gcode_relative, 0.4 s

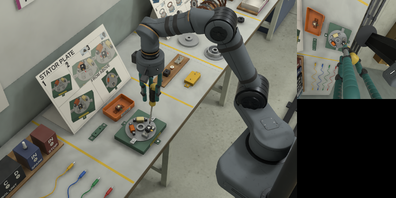R 517 87 233, -5 3 -100, -33 -94 -1, 38. Base. Camera -126 826 1274, 45 -51 -73, -74 -67 1

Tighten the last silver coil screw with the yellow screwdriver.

G91 G1 X4.5 Y8.3 Z-0.3 A1.9 B-2.9 C42.7 S22.2
